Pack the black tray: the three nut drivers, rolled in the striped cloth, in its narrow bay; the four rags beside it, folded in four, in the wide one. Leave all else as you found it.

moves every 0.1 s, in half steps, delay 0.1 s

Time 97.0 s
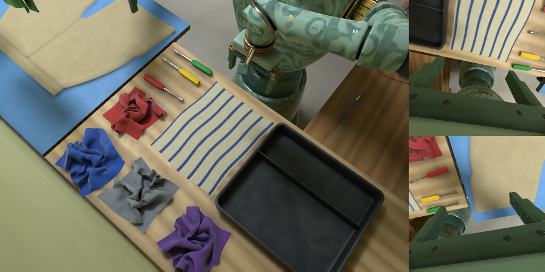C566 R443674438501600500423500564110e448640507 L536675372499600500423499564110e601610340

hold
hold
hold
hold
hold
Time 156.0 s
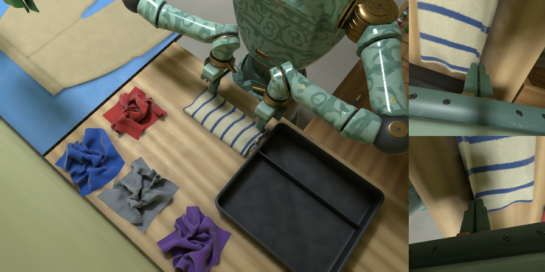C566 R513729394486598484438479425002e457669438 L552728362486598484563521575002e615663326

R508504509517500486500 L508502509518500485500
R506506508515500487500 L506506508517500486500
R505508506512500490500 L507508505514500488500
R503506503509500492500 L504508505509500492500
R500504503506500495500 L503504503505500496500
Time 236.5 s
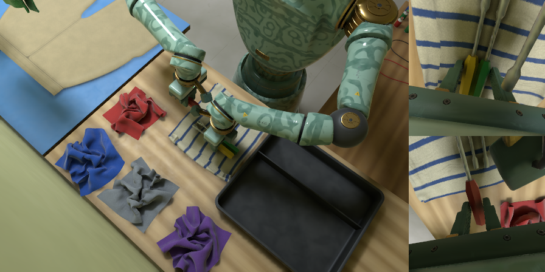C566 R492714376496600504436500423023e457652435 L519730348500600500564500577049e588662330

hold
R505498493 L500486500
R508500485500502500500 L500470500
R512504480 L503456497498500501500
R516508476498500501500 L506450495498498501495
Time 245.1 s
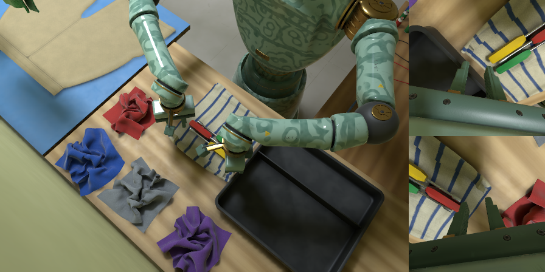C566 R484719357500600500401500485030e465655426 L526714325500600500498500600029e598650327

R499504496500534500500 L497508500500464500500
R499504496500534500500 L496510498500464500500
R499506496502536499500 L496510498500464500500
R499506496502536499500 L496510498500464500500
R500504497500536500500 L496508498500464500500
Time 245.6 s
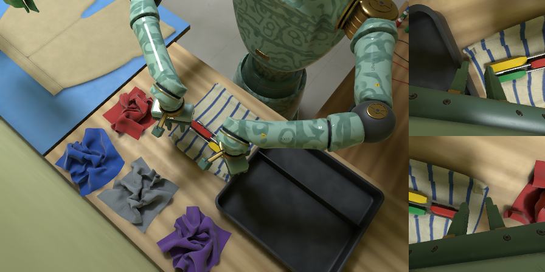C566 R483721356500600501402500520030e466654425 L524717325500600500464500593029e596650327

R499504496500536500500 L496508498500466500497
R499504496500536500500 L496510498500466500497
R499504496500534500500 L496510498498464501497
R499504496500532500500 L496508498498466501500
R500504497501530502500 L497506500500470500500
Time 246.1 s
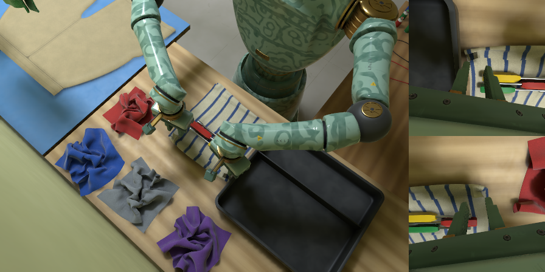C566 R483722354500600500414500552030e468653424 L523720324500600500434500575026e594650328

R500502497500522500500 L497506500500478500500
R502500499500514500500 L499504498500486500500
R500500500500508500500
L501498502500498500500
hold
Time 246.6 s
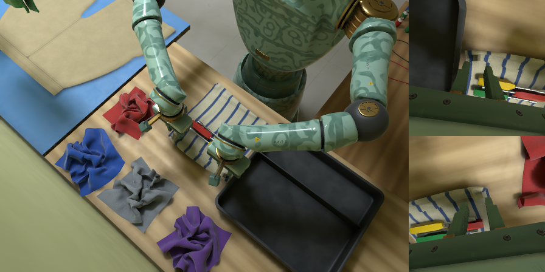C566 R482723354500600500424500565030e469653423 L522722324500600500423500564026e593650328

hold
R500506503 L500506500
R498512501 L499514498
R497520500 L499520498
R496524501 L500524497
R497524503 L499526496
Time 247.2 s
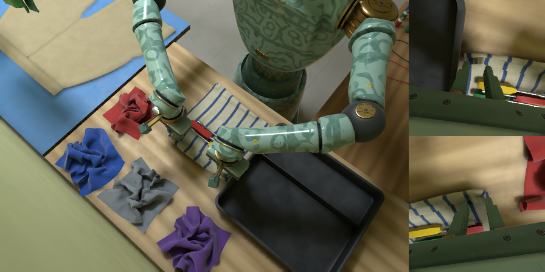C566 R482727354500600500424500564030e469656422 L522726323500600500423500564026e592652328

R497522503 L499524496
R497516500 L499518498
R498510501 L500510500
L500504500497502500497
L501500502497502500509
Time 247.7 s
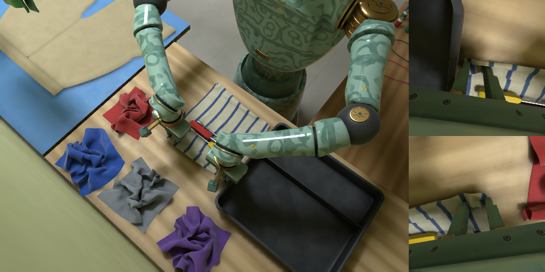C566 R481732354500600500423500564030e469658422 L522730322500600500423500564024e591655328

R500498500 L501498502500500500500
hold
hold
hold
R501498502500500500494 L501498502500500500496
hold
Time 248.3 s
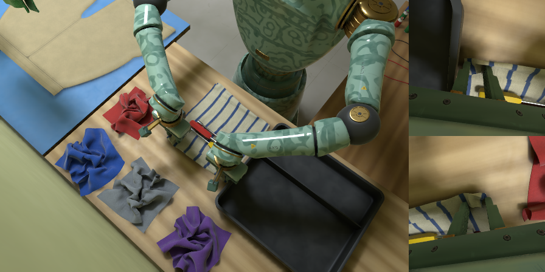C566 R481732354500600500423500564029e469658422 L522730322500600500424500565025e591655328

hold
L500500500500500500497
hold
hold
R502500499500500500494 L501498502500500500497
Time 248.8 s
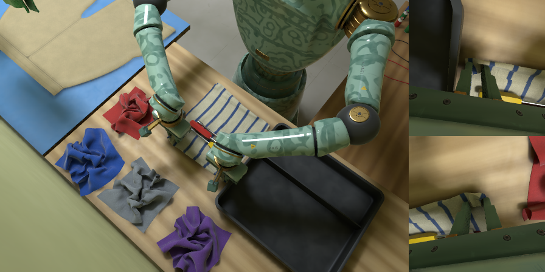C566 R481731354500600500423500564024e469658422 L522730322500600500424500565018e591655329

hold
hold
R501498502
R501498502500500500494 L500498500500500500496
hold
L500500503500500500497
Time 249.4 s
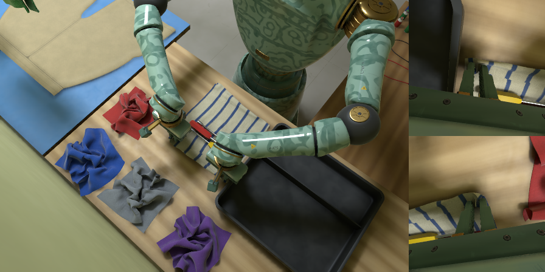C566 R481732354500600500424500564012e470658422 L522730322500600500424500565011e591655329

hold
L501500502500500500505
hold
R501498502500500500496 L500498500500500500497
hold
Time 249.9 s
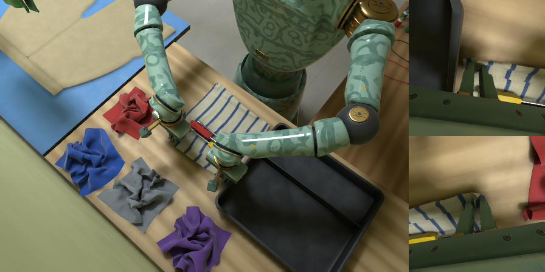C566 R481732354500600500424500564012e470658422 L522731322500600500424500565007e591655329

R500498500
hold
hold
R503500500500500500495 L501500502500500500495
hold
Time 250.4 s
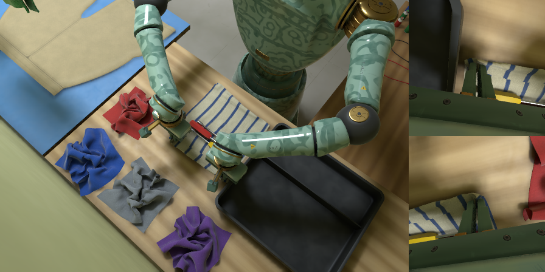C566 R481731354500600500424500564006e470658422 L522730322500600500424500565005e591655329

hold
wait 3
R503492503 L503492503
R504484505499498498500 L505484506
R505476509e491478508 L506476508498500501500
R506472513 L507470512
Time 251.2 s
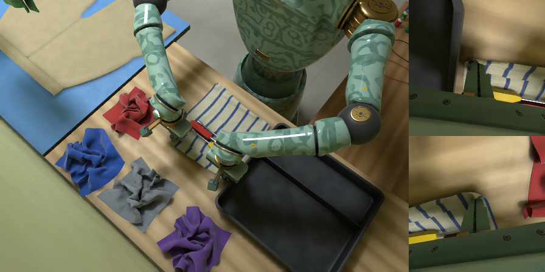C566 R482729354501600500423501564002e468656423 L522728323500600500424500565002e592653328

R511472517 L510472515
R513474518 L513476515
R513474518 L513476515
R515478521 L513478518
R516482523 L514482520
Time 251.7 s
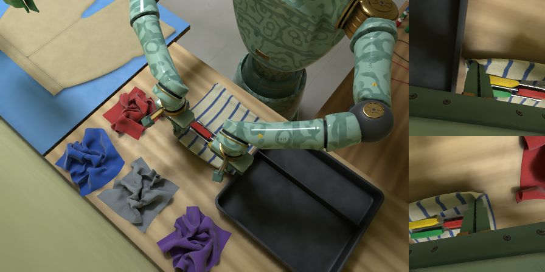C566 R485723358501600500423501564002e466651426 L525722326500600499424500565002e595649327

R516486526 L515488521
R519492526 L516492523
R520498527 L518498524e514488498
R520502527 L519502526
R519502526 L521504524
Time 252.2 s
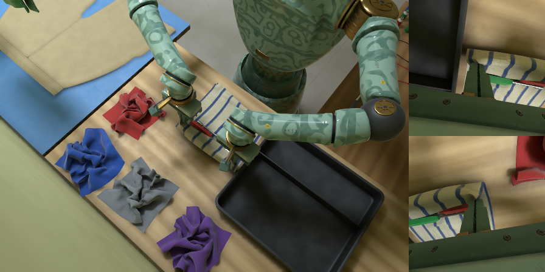C566 R490720365501600500423501564002e463647429 L529719332500600499424500565002e599646327

R519504526 L519504523
R522506526 L519506523
R521510524 L518510521
R518514521501500502500 L517512520
R517516520 L515516518
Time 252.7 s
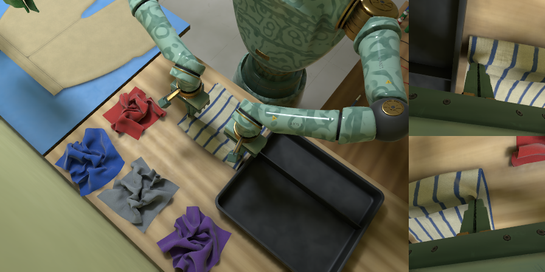C566 R496723372501600500423501564002e461646431 L535722339500600499424500565002e603646326

R514516517 L514516517
R510512515 L510512512
R505508509 L505506509
R504504505
L501500502
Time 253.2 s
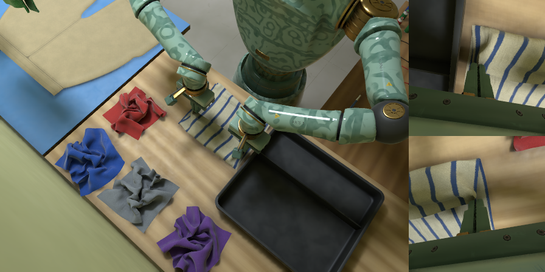C566 R498726375500600500423500564002e460648432 L537725342500600499424500565002e604647326

hold
hold
R500504500 L501504502
R500508500 L504510502
R498514501498500501500 L504514502501498502500
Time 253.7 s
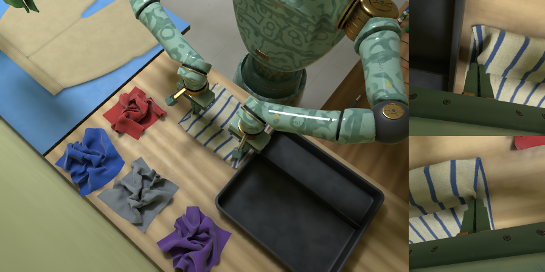C566 R498727375500600500423500564002e461648432 L538726342500600499424500565002e604648326

R498516501 L505514503
R498512501 L504510502
R500508500 L503508500
hold
hold
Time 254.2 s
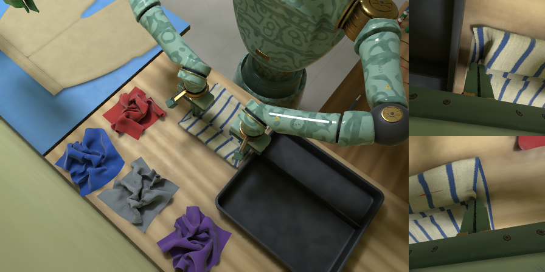C566 R498731375500600500423500564002e461650431 L538729343499600500423499564002e605650326

hold
R496494511500498500517 L510496499500504497516
R494488521500494500520 L518488500500508497519
R505472527500486500500 L521474509500516497500
R518460527500478500500 L520462520500522500500
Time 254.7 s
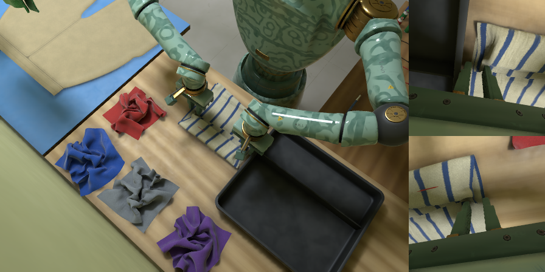C566 R498729378500600500421500561022e459650433 L541727343501600500426500567021e607649326

R521466524501470502500 L518466524500528500500
R519478523501466502500 L515476521500534500500
R517484520500464500500 L513482518502538499500
R517486517500464500503 L511486519502536499503
R517488517500464500500 L511486519500536500500
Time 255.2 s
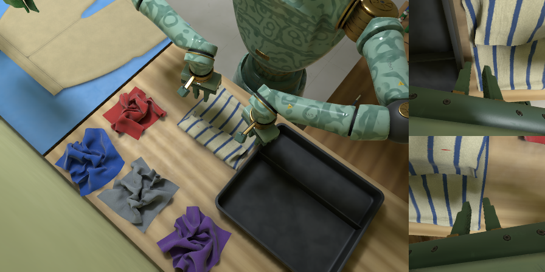C566 R503721385500600500405500531025e458645436 L545720349501600500453500588022e611646326

R516488516500464500500 L510488518500536500500
R514490514500464500500 L510490518500536500500
R514492514500464500500 L510494518502536499500
R516494513500464500500 L509494516502536499500
R517496514500464500500 L509496516501536502500
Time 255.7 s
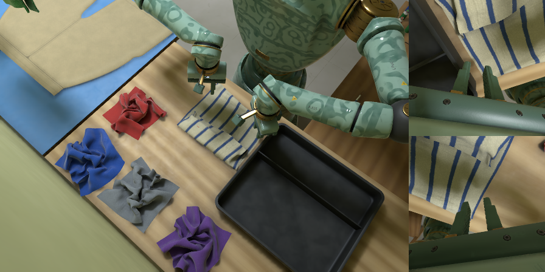C566 R507719388500600500400500500025e457645436 L548718353501600500483500599024e612646326

R516498516500464500500 L509498516501536502503
R516500516500464500500 L510500515500536500500
R516502516498464501500 L509502516500536500500
R514504514498464501500 L507504515500536500500
R514506514500464500500 L507506515500536500500
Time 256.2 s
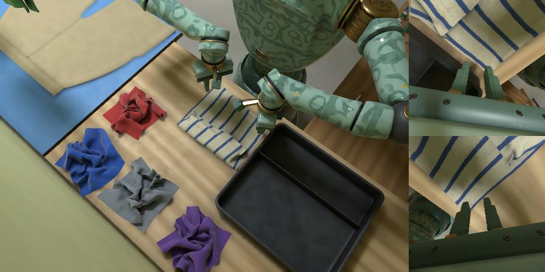C566 R512719392499600500406499465025e457647436 L550718357500600500519500598027e613648326

R517510514500464500500 L507508515502536499500
R517510514500464500500 L507510515502536499500
R514512514500464500500 L507512515500536500500
R513514512500466500500 L506512513500534500500
R512512511500470500500 L505512512500530500500
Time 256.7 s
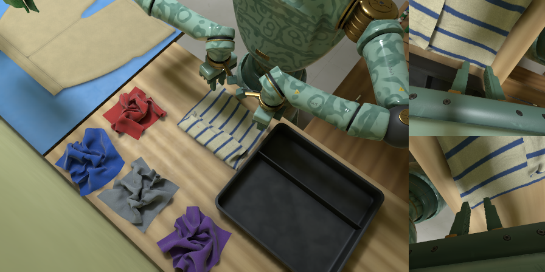C566 R516723396500600500426500432025e458653435 L552721361501600500554499584027e613652325

R511510509500478500500 L505510509500524500500
R506506508499484498500 L505508506500516500500
R503502503 L503504503
hold
hold
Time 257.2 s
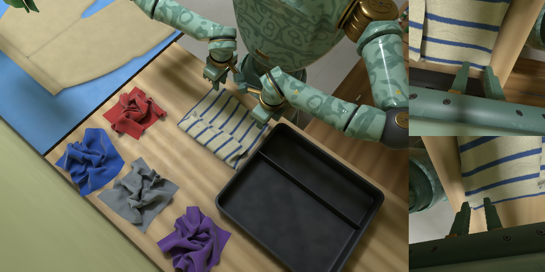C566 R518724397500600500435500424025e458655435 L553723363501600500564499577027e613654325

R501500502
hold
R500508503 L500506503
R500516503 L500516503
R498524501 L500524503500500503500
R497528503500500503500 L501528504
R498522504 L503522503
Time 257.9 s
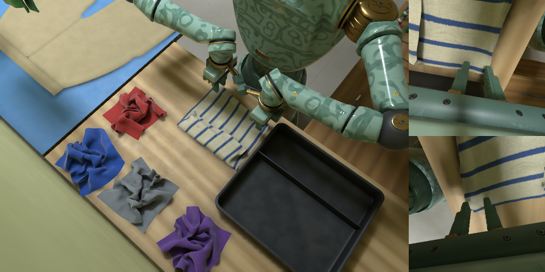C566 R517728398500600500435500424025e458657435 L553726363500600500564500577027e612656325

R498512501 L500514503
hold
R500502500 L501500502
hold
hold
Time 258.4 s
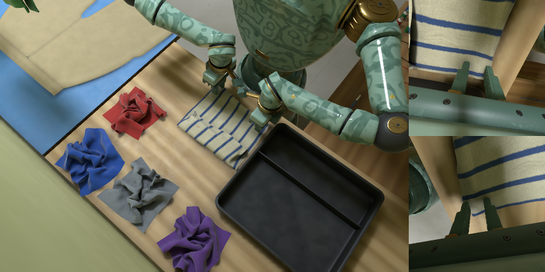C566 R517732398499600500435499424025e458660435 L553730363500600500564500577027e612659325

hold
R501500502 L500502500
R501502502
R501504502 L501502502
R500504500 L501504502500500500497
R500504500 L501504502500500500496
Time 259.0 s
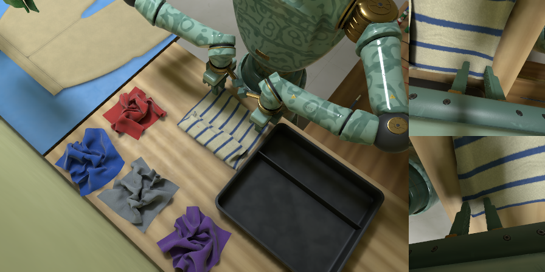C566 R517732398499600500435499424025e458660435 L553731363500600500564500577027e612659325

R500504500 L500504500
L500504500500500500503
R500504500500500500496 L500504500500500500490
L499502498500500500497
R499504498500500500495 L497502497500500500497
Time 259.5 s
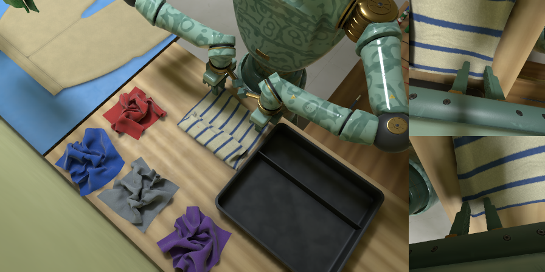C566 R517732398499600500435499424021e458660435 L553731364500600500564500577014e612659325

R497504497 L497502497
R496504495500500500496 L497504497498500501495
R495504497 L496502495
R495504497500500500497 L496502495500502500496
L496504495
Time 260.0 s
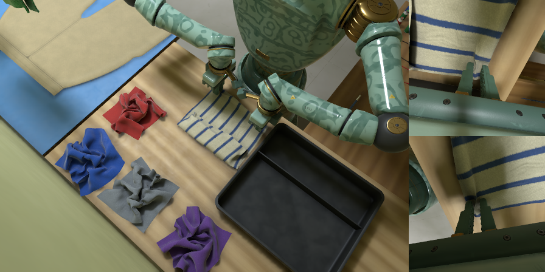C566 R516732397499600500435500424009e458660435 L552731363500600500564500577010e612659325

R497504497500500500497 L497504497500500500497
R496504495 L499502496
R496504495500500500495 L498502494500500500495
R496504495 L496504495
R496502495 L497504497
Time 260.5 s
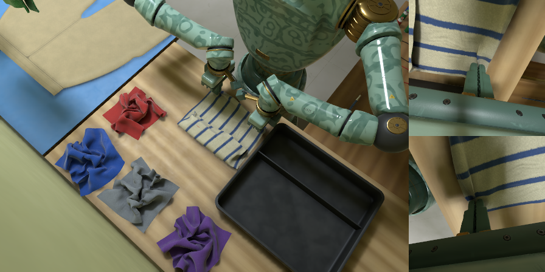C566 R516732396499600501436500424002e458660435 L551731362500600501565500576002e612659325

L497502497
R497504500
hold
hold
hold
R497494497 L500494497
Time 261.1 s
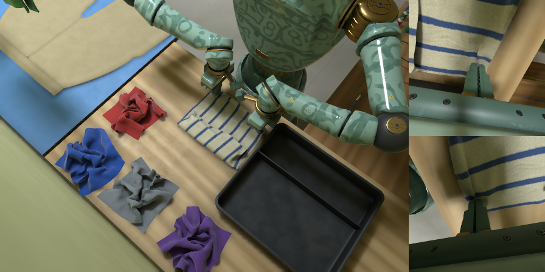C566 R515732396499600500435500424002e458661435 L551731361500600501565500576002e612659325

R495482497 L498484494
R492470494499500498500 L495472491498500501500
R491462489 L493464488
R487460485 L491464486
R486462483502498499500 L489468483502500499500
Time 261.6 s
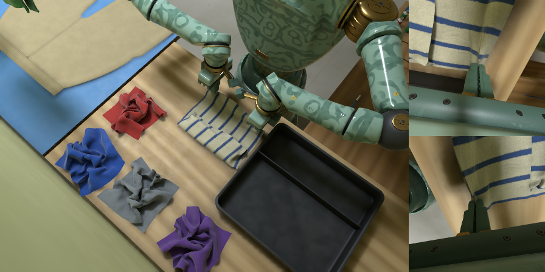C566 R513725394500600500435500424002e457656436 L550724359499600500564501576002e612656325

R485464482503498497500 L486470483505500496500
R482468479505500496500 L485470482505498496500
R479472476505500496500 L485474482503500495500
R479474476505500496500 L482476479505500496500
R478476474505500496500 L481480477505500496500
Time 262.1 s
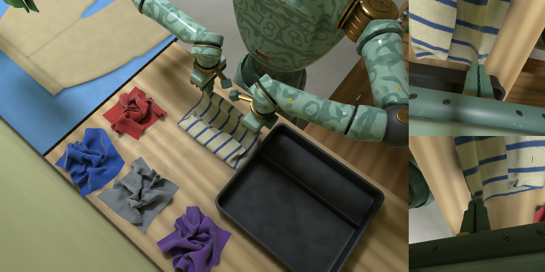C566 R508716388503600503436505423002e457651437 L546716354503600504564495576002e611650325

R476480471505500496500 L479482476505500496500
R476484471505500496500 L478484474505500496500
R476486471505500496500 L477488472505500496500
R476488468505500496500 L477490472505500496500
R474490469505500496500 L477492472505500496500
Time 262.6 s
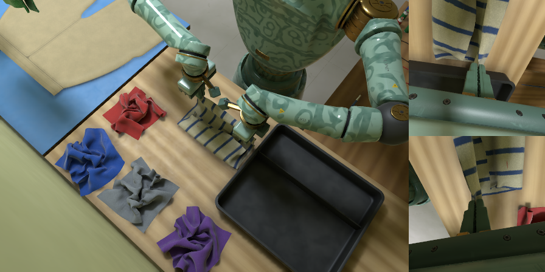C566 R501711379508599508436511424002e458649435 L539712346507599509564489576002e606648326

R474496469506500495500 L477496472506500495500
R476500468506500495500 L477500472506500495500
R476506468506500495500 L477504472506500495500
R476510471506500495500 L478508474506500495500
R476514471506500495500 L478514474506500495500
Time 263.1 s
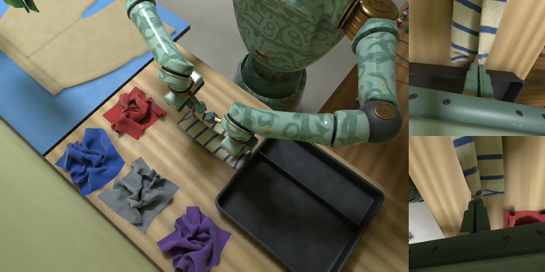C566 R494712371513598515437520425002e461650430 L533712338512598515563481575002e599649327

R476520471506500495500 L479518476505500493500
R478522471506500495500 L481518477506500495500
R480522473505500496500 L481518477505500496500
R481526474505500496500 L482522479505500496500
R481528477505500496500 L483524480505500496500
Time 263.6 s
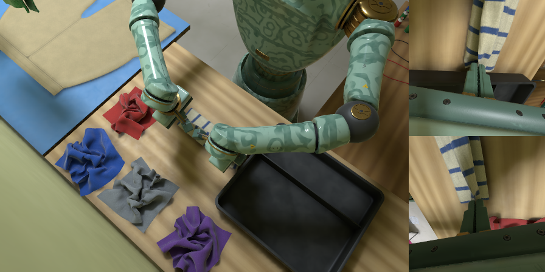C566 R487718362519596521439528426002e470657422 L526718331518596522562472573002e587654330

R482532479505500496500 L486526483505500496500
R485534482505500496500 L488526486503500495500
R489534483503500497500 L491528489502500496500
R491532486502500499500 L492526491502500499500
R495524491 L495520494
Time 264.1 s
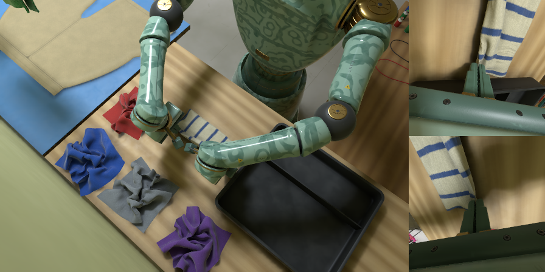C566 R483726357522594525440533428002e480663415 L523725327521594525561467572002e581659333

R496516495501500502500 L497512497500500500500
R497508500
hold
hold
R499500498497500503500 L499500498498500501500
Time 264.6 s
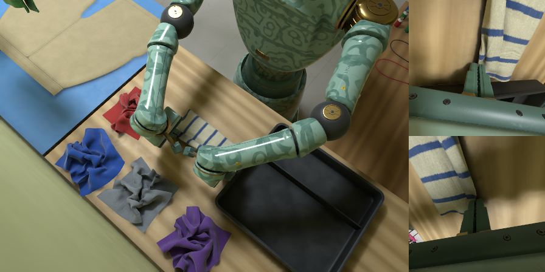C566 R482729356522594526440534428002e487666411 L523728326521594525561467572002e579661334

R497500497494500505500 L496502495495500504500
R497500497491500508500 L495502494491500508500
R499500496488502507500e458502522 L492502494489500509500
R498502494488502507500 L492502494489500509500
R496502495491500508500 L495502494489500509500
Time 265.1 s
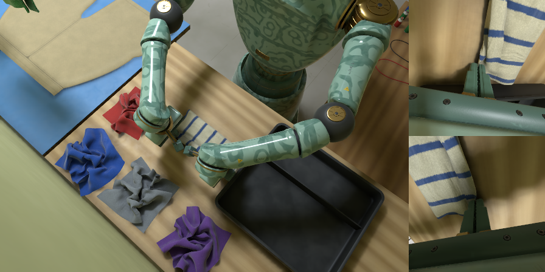C566 R481730355515597517437523426002e478666416 L521729324515597518563477574002e581661332

R497500497492500506500 L496502495492500506500
R499500498494500505500 L497500497495500504500
R500500500
hold
hold
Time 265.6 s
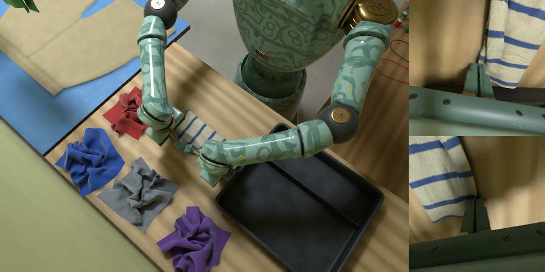C566 R480731354511598513437518425002e476666418 L520729324512598514563482575002e583661332

R496498498500500500513 L498500494498500501513
R492496494500500500518 L495498491498500501518
R494488492498500501500 L495492494498500501500
R498480494497500503500 L495482497497500503500
R499474498497500503500 L497476500497500503500
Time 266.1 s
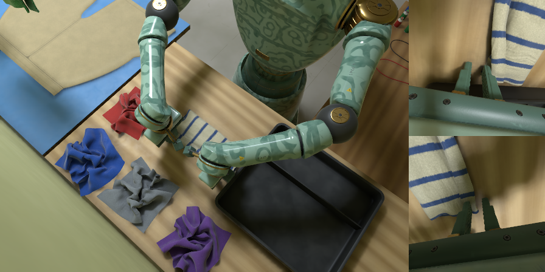C566 R479729353511599513437517424020e477665417 L519728322511599513563483576020e582661332

R500474500497500503504 L498474501497500503504
R502476499 L498474501
R502478499 L498476501498500501500
R500484500 L498482501
R501490502498500501500 L498488501
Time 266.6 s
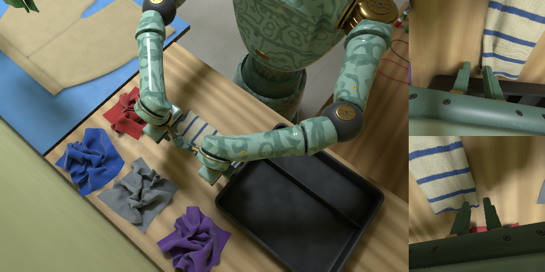C566 R479723352509599511436515424024e475662418 L518722322509599511564486576024e584657331

R501494502
L501498502
hold
hold
R508500504495502497508 L502498512500500503507
R519498507488502492522 L502498521500500506521
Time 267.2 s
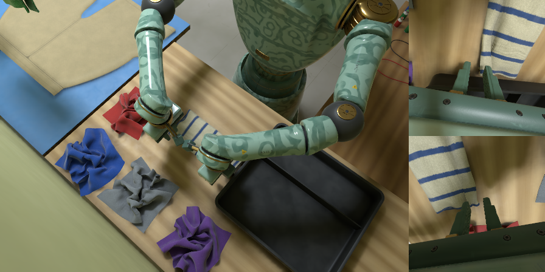C566 R479722352509599510436514424026e475661418 L518721322509599511564486576024e584657331

R529496512481502487500 L506498532498500507500
R534494516477502482514 L508498538496500508513e528490490
R537494519477502482500 L505498540496500508500
R538494517477502482514 L505496540498500507513
R537496516476502481500 L508496540499498508500
